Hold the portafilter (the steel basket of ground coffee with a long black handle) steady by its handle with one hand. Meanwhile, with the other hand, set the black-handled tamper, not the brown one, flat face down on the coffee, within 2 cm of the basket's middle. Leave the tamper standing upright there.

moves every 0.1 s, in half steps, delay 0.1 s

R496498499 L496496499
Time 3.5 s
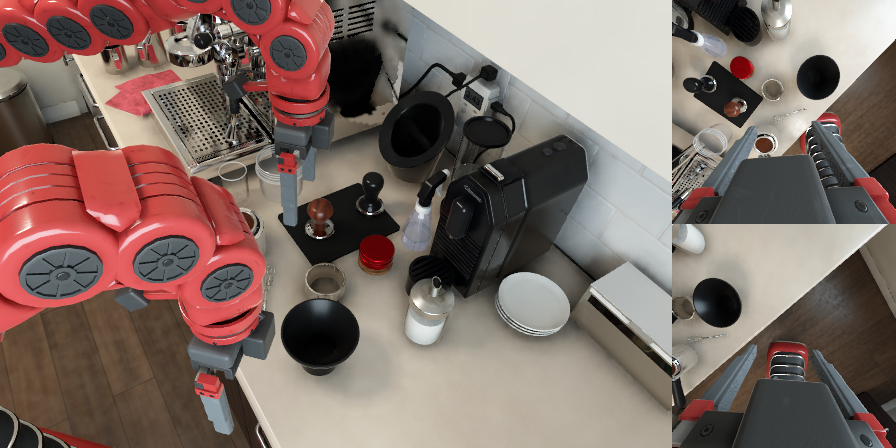C547 R480636315499600500476500403080e436567293 L494628381500600500477500403080e445562391

R497504511506498500500 L501498502501498498500
R497514532518496501500 L505504510501496496500
R496522555531494501500 L513510521500492494500
R497528572539494501500 L516514530500490492500
R495530580544494501500 L523520540501486490500
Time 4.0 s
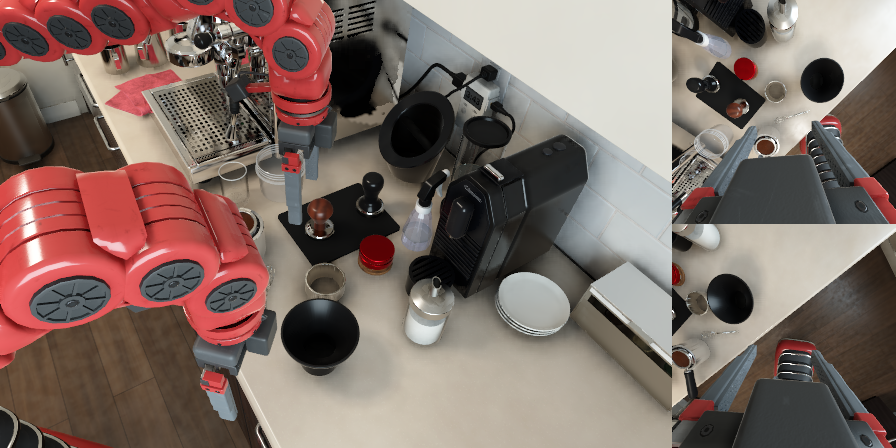C547 R480639323498599515479514403080e436574291 L496630384503600500480500402080e445563393

R494530584546494501497e507522477 L527524550502484488500e504540522
R493528586546494499500 L531528555500482485500
R490524581546494499493 L530532559501480484500
R487524584549494498500 L533534562501478482500
R486526581547494497497 L531532564501478482497
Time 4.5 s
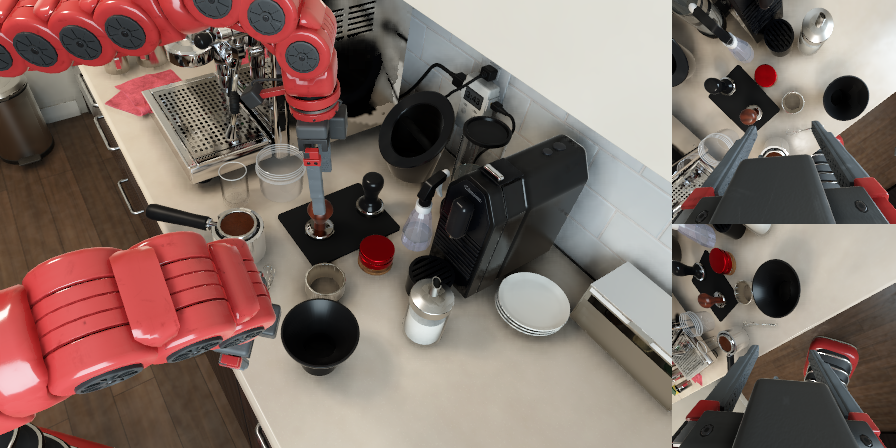C547 R479646342496588546484545412073e437585288 L503637396512599502494502400080e445570399

R483526583547496497500 L531532564501478482500
R480526582547498497496 L527532564503480482496
R478524581547498495500 L525534562504480480500
R472524579548498494497 L524532559504478480500
R468522578548500492500 L522532559502478480500
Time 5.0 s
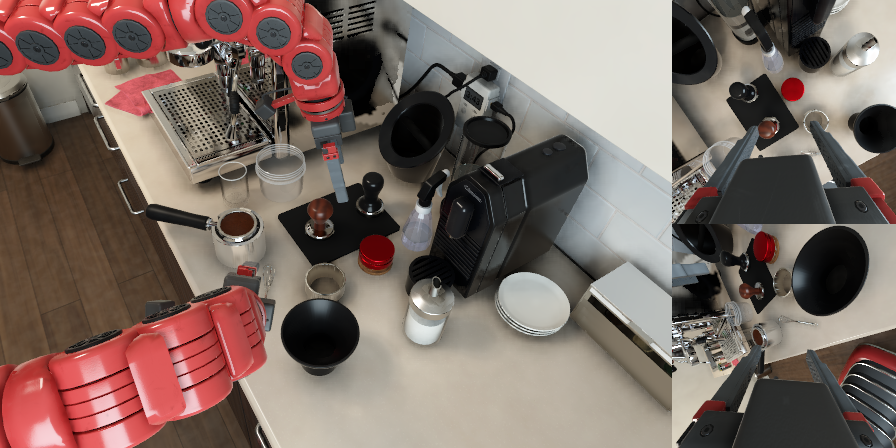C547 R476652358495570571487570430063e434602289 L510644409523597506509503400076e444574404

R464522579548502492497 L521532561502478480500
R458522577546504493500 L518532560504480480500
R454522578547504491496 L516530557504480480497
R445520578545506489500 L514528552504480480500
R437520577545508489497 L508528548504480480496
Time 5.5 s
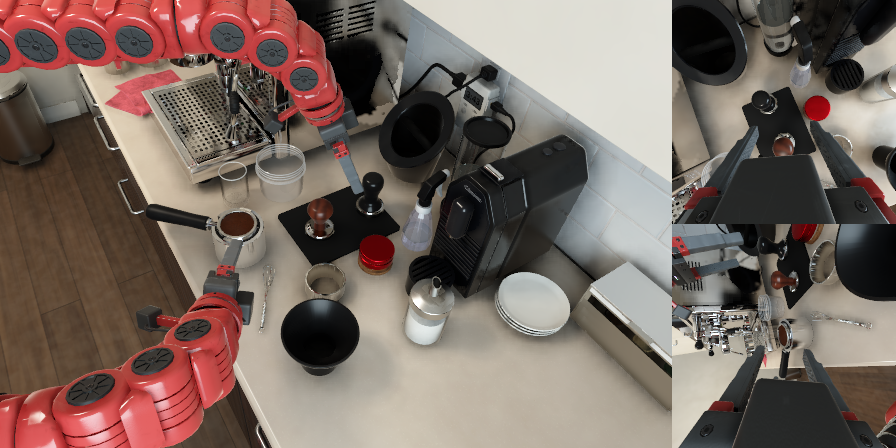C547 R468657376500541591491591459056e423625294 L515651422535593512525503403075e441578409

R429520577545512490500 L504526541503482482500
R418520578543514490500 L502522536503486482500
R411520575541518489500 L496520526503488484500
R405522572537522488500 L496516522502490486500
R401530566530524490500e407546545 L496508513502492488500e477548506
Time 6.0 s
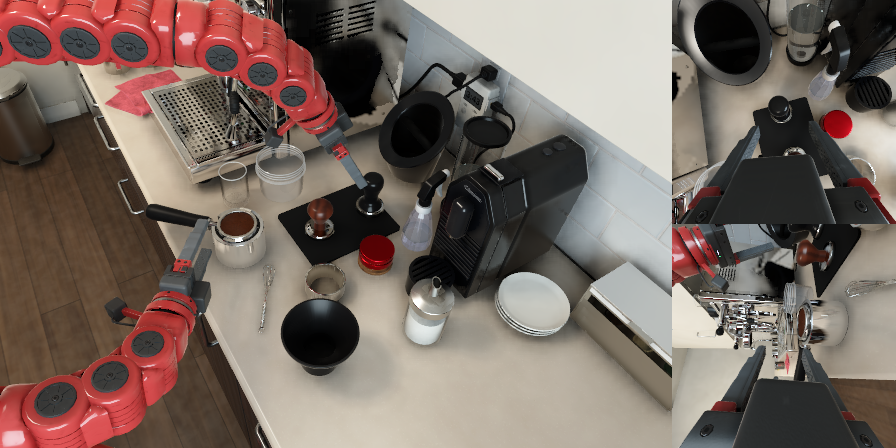C547 R450663395513507599497600493053e394649309 L516658431545587519538501407072e438582412

R401540558521526492500e356550568
R408528556517528493500
R404520563512526489500
R426534538506522495500
R447534524501516498500 L498494499
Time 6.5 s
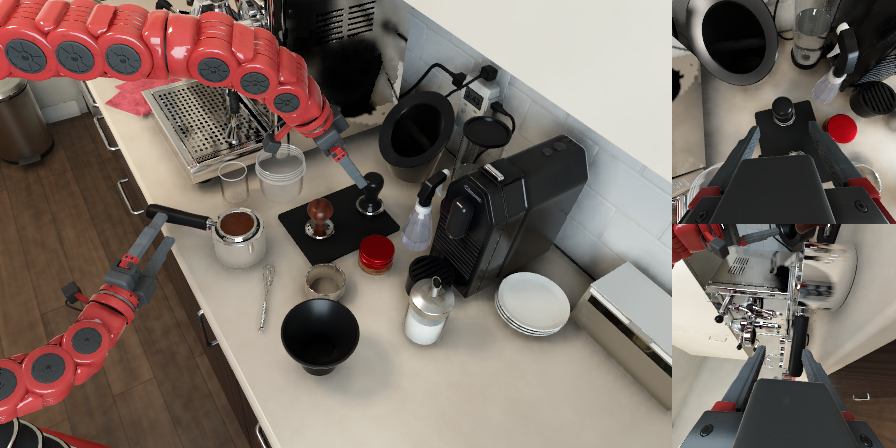C547 R433671405530496595501600503053e371657320 L516659432547586520539500408072e435588412

R465524512499510502500
hold
hold
R496498499
R496498499
hold
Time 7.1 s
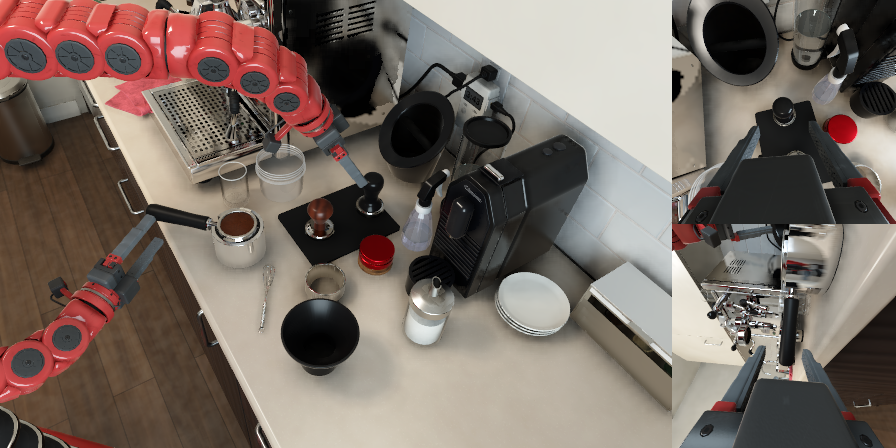C547 R427676407535497594501600503053e361658324 L516659432547586520539500408072e435588412

hold
hold
R494496498 L495494496
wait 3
R499496498
hold
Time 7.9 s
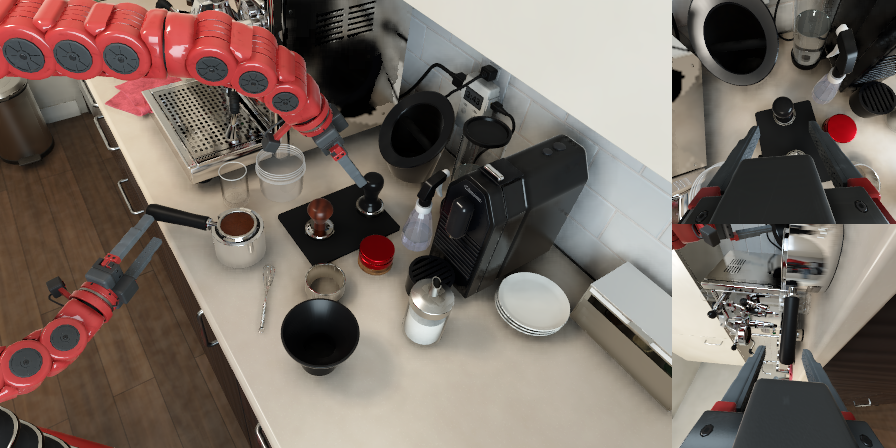C547 R426676407535497594500600503053e360658324 L516658432547586520539500408072e435588412

hold
R500498506501500498500 L504504501
R505500518 L511514505500500500497
R511500533 L526530510
R515500540 L535542515
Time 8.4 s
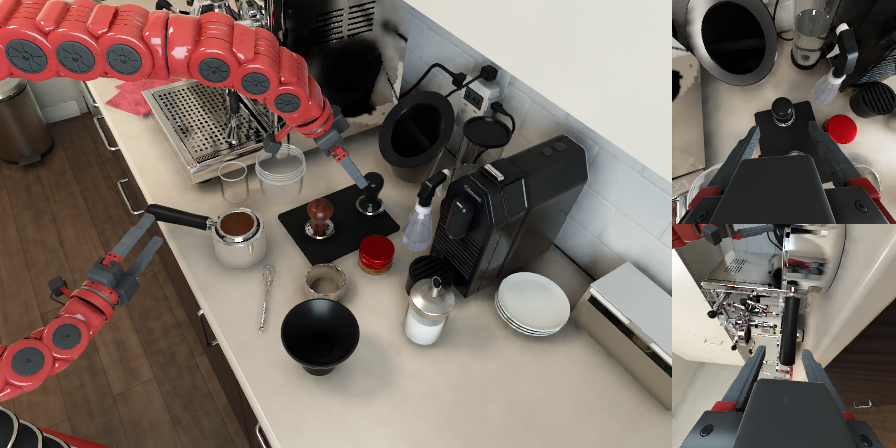C547 R427676409535496594501600504053e362658324 L517660432547586520539500408072e436588412

R514498544500500500500 L539546516
R515498540 L536546513
R508496536 L528538511
R508498530e565488486 L522530511502500499497
R504502522 L516524509
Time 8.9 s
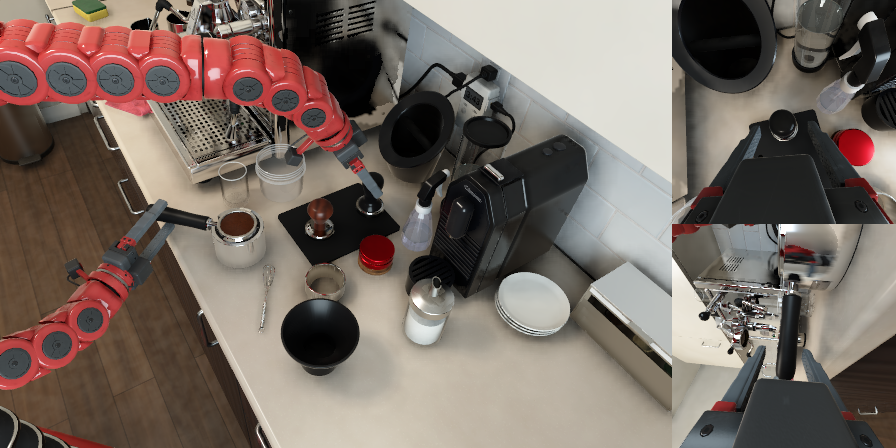C547 R430676418536495593501600505053e373656324 L525670436547586519539499408069e446597412

R506502516 L511520505
R505498510 L504512501
hold
R498494501
R494496498500500500460 L495496496500498500460
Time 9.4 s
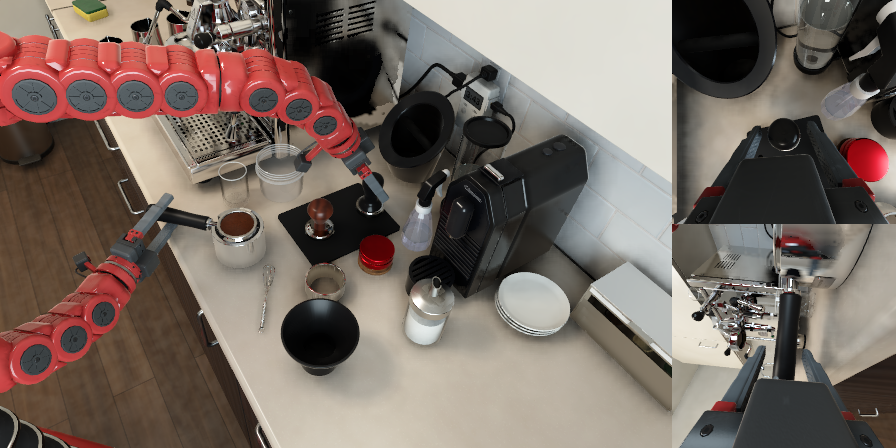C547 R432677422536496593501600504053e380655323 L528674438547586520539500408066e450600410

R495496496500500500460 L497496497500498500460
R497496497500500500460 L497498497500500500460
R497496497500500500460 L497498497500500500460
R496496499500500500466 L495498496500500500490
L495498496500500500490
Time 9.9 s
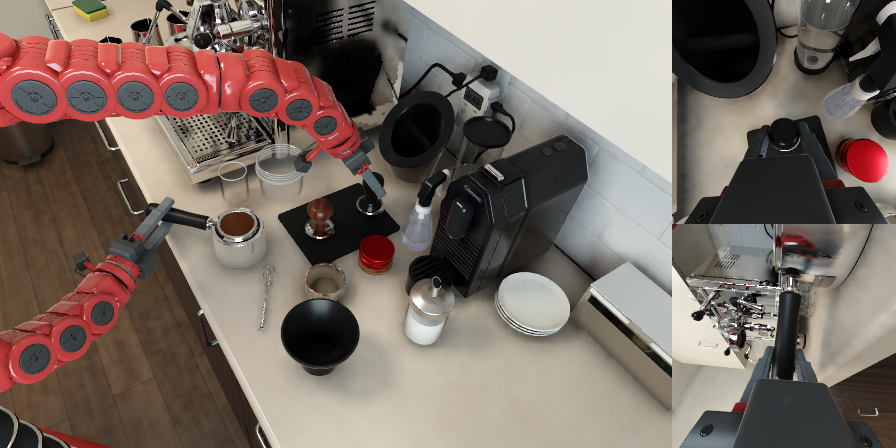C547 R432676422536496593501600504030e380655323 L528674438547586520540500408041e450600409

L495498496500500500490
hold
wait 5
R497494497
hold
hold
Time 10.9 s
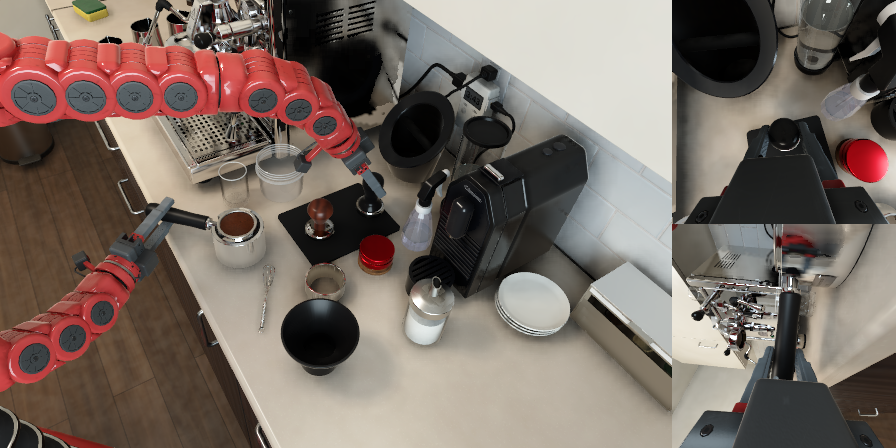C547 R431676422536496593501600504029e379655324 L528674438547586520540500408041e450600410

hold
L495482496
L495464496
L493436496
L488412498
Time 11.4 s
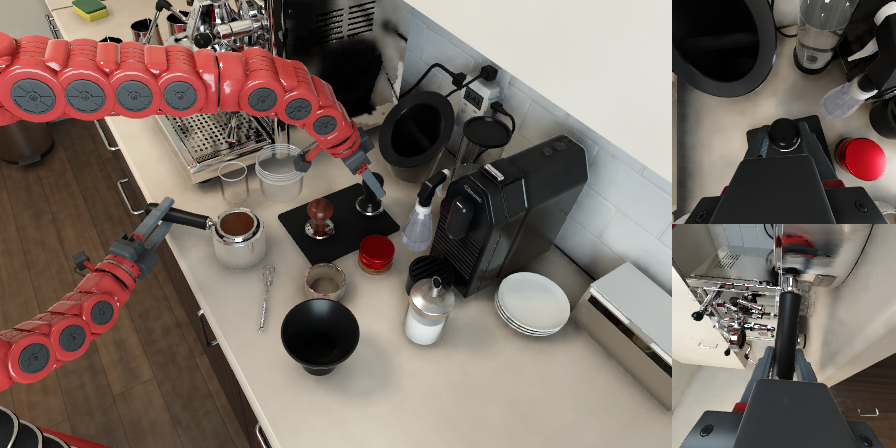C547 R432676422536496593501600504029e379655324 L528672437547586520540500408041e449599410

L481390494503498497500
L470386489501494498500e466460500
L448406478501488498500e452478488
L430432470501482498500
L439450465501484496500e450522450
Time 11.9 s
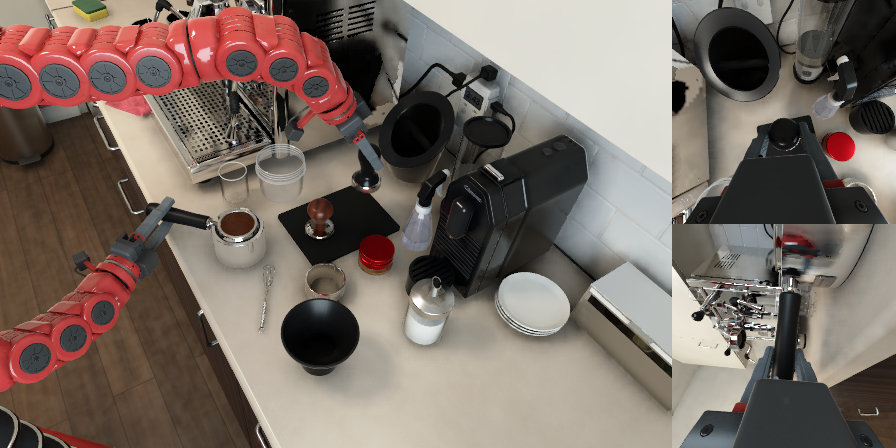C547 R432676422535496593501600504029e380655323 L523652435546586522542500409041e442592410

L453464475501486496500e480548429
L463484485501488498500e501558421
L461500492502488501500e503550426
R499496498 L462498493502488501500e502534432
L465494492502490501500e505524441
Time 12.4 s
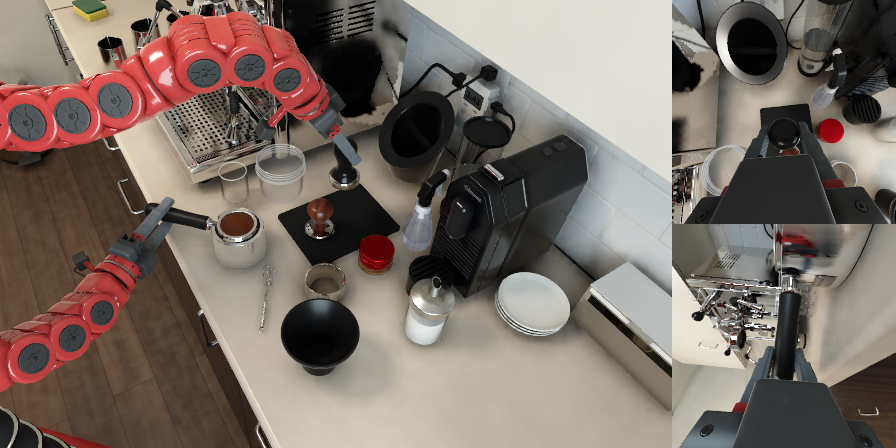C547 R432676422536496593501600504029e379655324 L512647429545586526551499414041e436600396

R497494497 L466494490502490501500e505518447
L464490487504488501500e504512445
L446490478502482501500e498518416
L422492466502476501500e495522390
R497496497e502498499 L399496459502472501500e491534378
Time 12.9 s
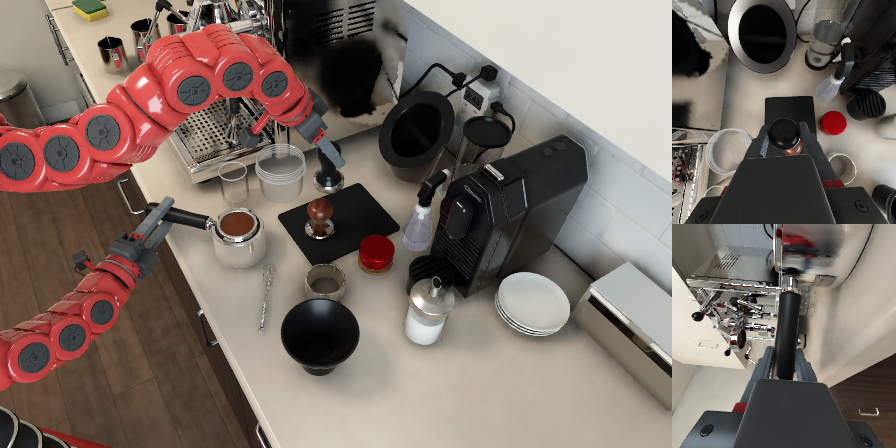C547 R432676422536496593501600504029e379655324 L505647427542586530558500419041e436604382

Re504498499 L389500454503470503500e485540385
L389500454504470501500e475538394
L393504453502472501500e464522404
L404508459502480501500e460510417
L413508463501488502500e458504431
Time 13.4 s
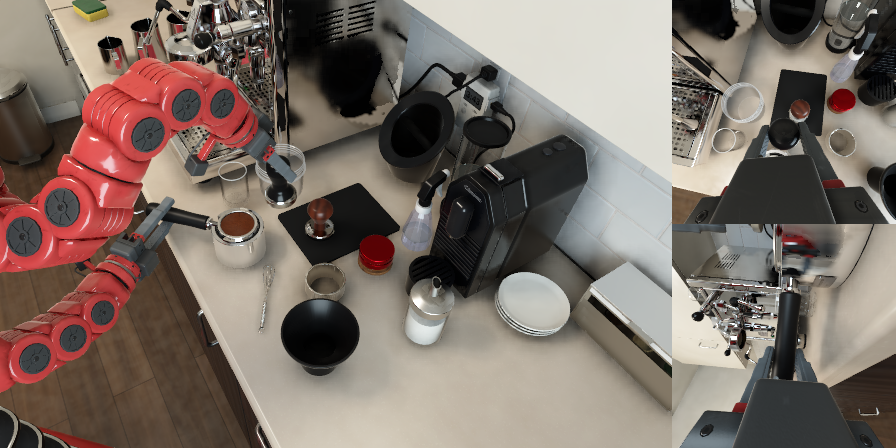C547 R432676422536496593501600504029e379655324 L482648417536586537573499432041e430612356

L426514469e462510447
L439514473e466512459
L456514480e475512472
L468508488e479510479
L480504492e489506488
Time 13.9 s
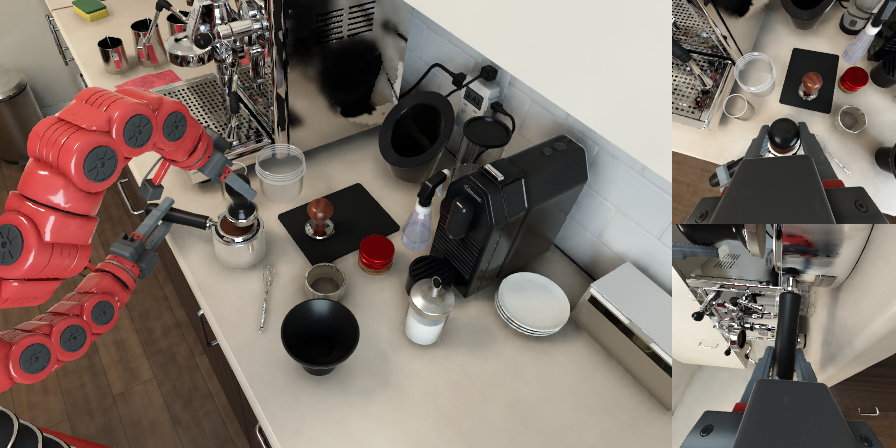C547 R432676422535496593501600504029e380655323 L467652410533586539577500436041e422613344

Le495504494
hold
hold
hold
L503502497507500512500
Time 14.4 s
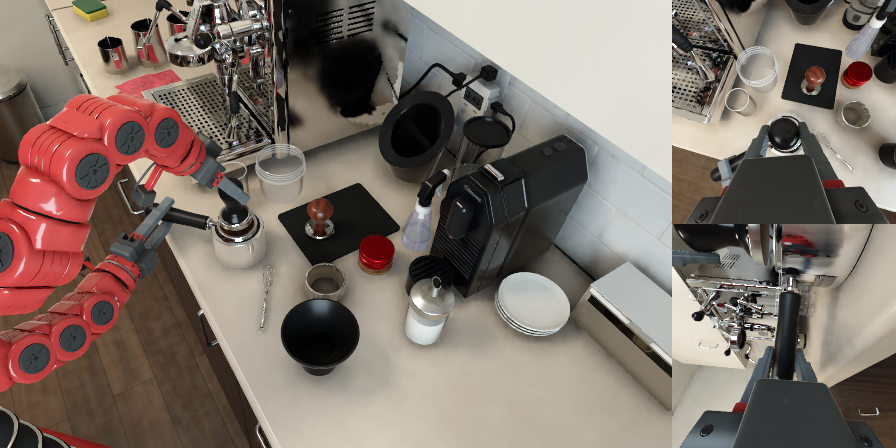C547 R432676422536496593501600504029e380655324 L465654409533586539577500436041e420614343

L507508496512500522500
L507512496511500520500
L502508499506500508500
L499502496
L499500496500500500500
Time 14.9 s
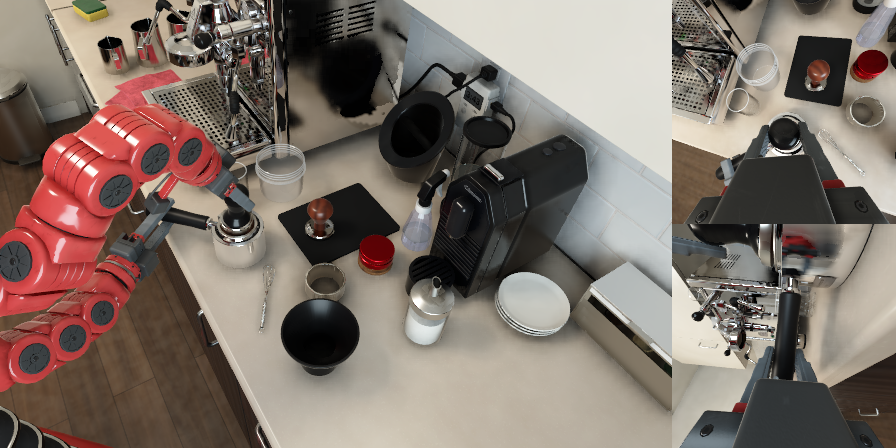C547 R432676422536496593501600504029e379655324 L467657409523587544576512437041e423617343

L499500496495500494500
L494502500493500489500
L488502505488500484500
L486504506488500484500
L488502505490500491500
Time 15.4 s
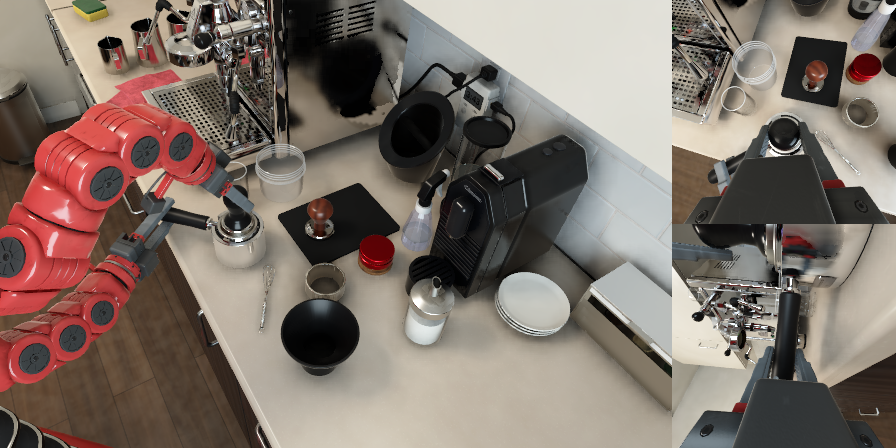C547 R432676422536496593500600504029e380655324 L466658410531587538577501436041e420617344

hold
hold
hold
L498500499501500498531
hold
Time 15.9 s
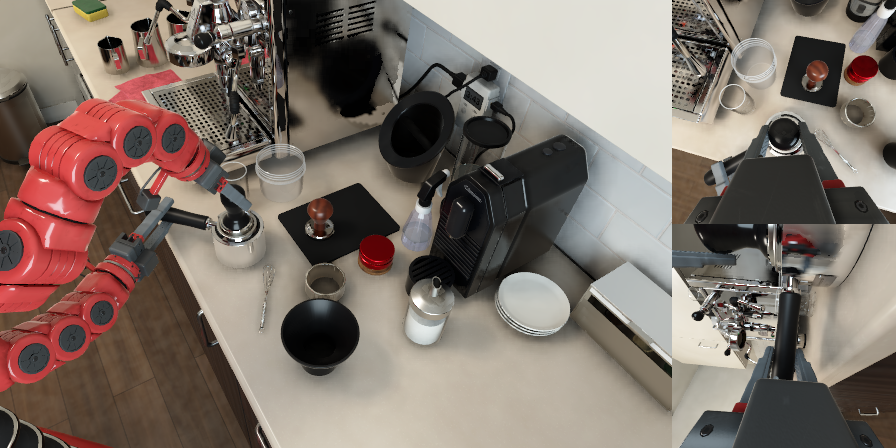C547 R431676422536496593501600504029e379655324 L465658410532587537577499436041e420616345

hold
hold
L497496497
hold
R499496498500500500524 L495490494e503490497
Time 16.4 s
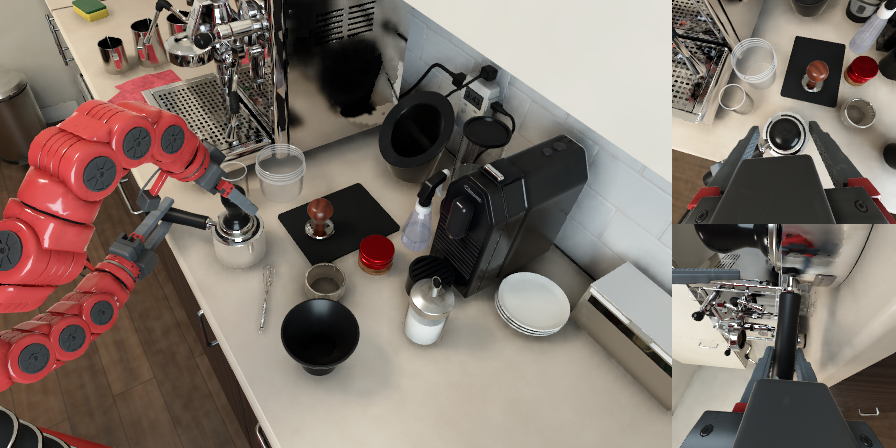C547 R431676422536496593501600504029e379655324 L465659410532587537577499436072e420617345

L494480492e504484493
L491462487
L486446483500500500500
R492500491 L482430482e516452482
R487498481 L482416482e521432479
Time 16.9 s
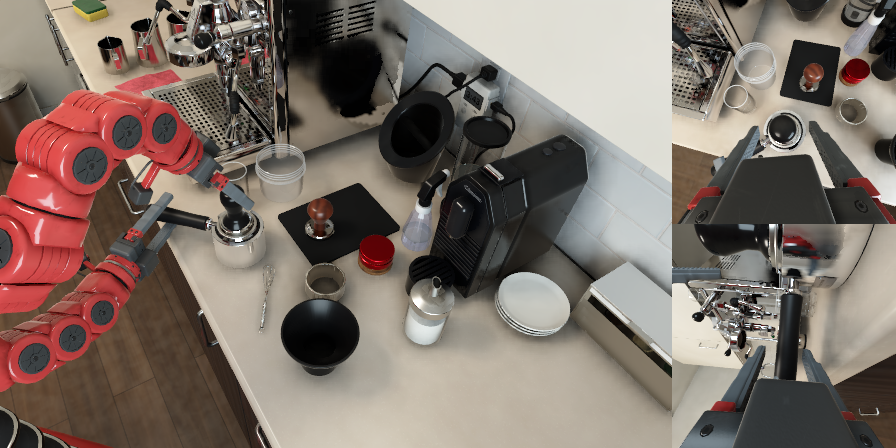C547 R432676422536496593500600504053e380655323 L464652408532587537577499436072e421613343

R486492469501500498500 L484416485e519428479
R484494457 L485430487e517440486
R481498446 L490448493e514458494
R472504433e424512504 L493468496e509478497
R469502424
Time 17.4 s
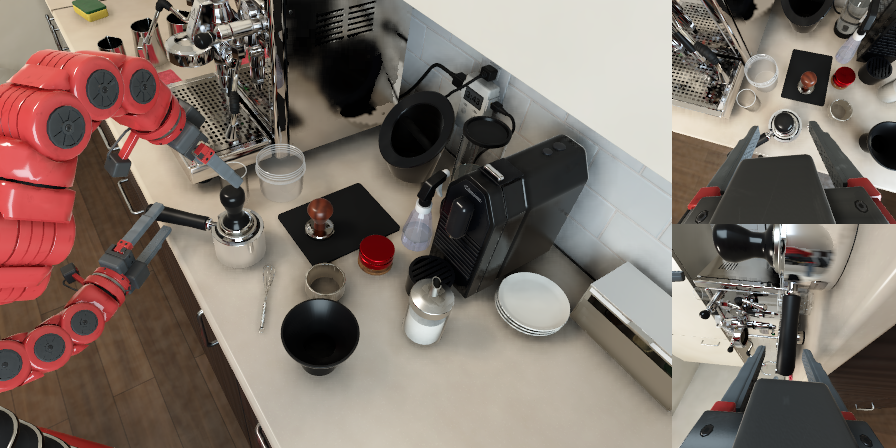C547 R428676412535497594501600503053e366657324 L461636405532587537577499436072e424599339

R468504426
R472498441
R483496466502500499500
hold
hold
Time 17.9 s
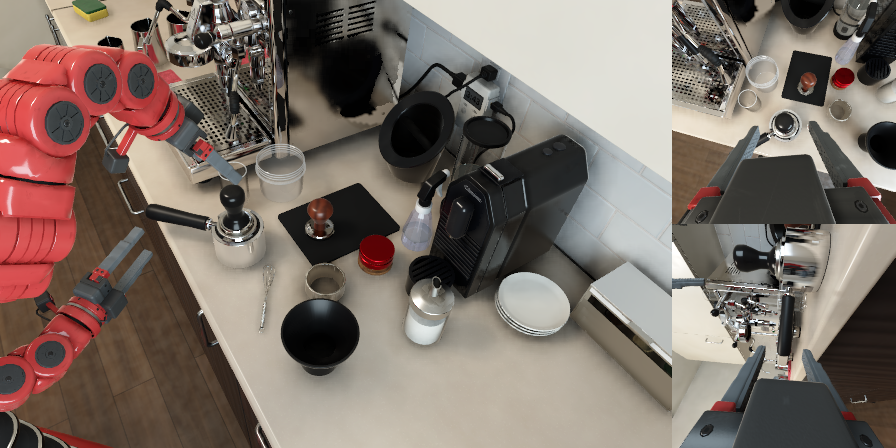C547 R423677401535497594500600503053e356658324 L461636405532587537577499436072e425599339

hold
hold
hold
hold
hold
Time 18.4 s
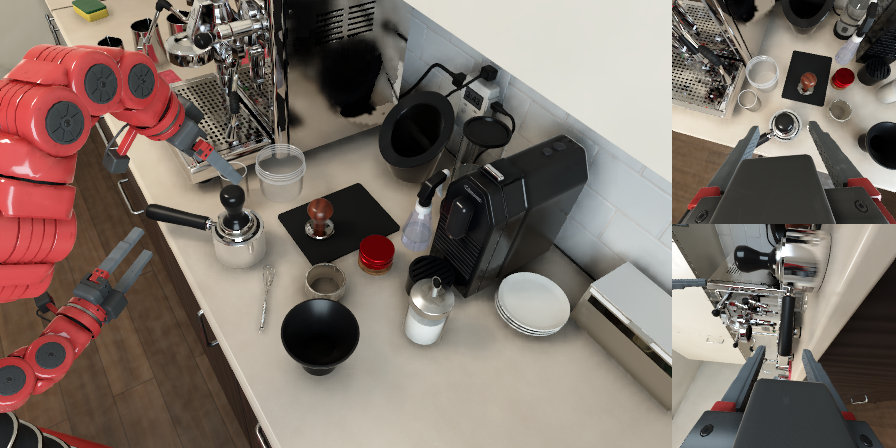C547 R423677401535496593501600504053e356658323 L461636405532587537577499436072e425599339

hold
hold
R498498499
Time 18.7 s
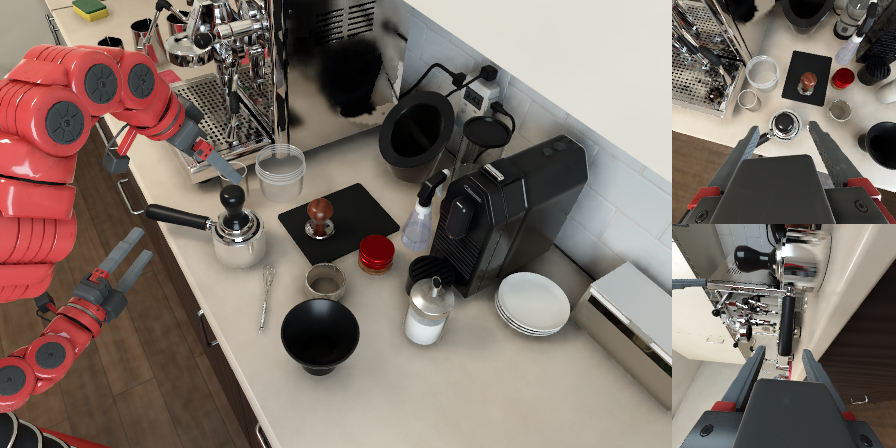C547 R423677401535496593501600504053e356658323 L461636405532587537577499436072e425599339

done
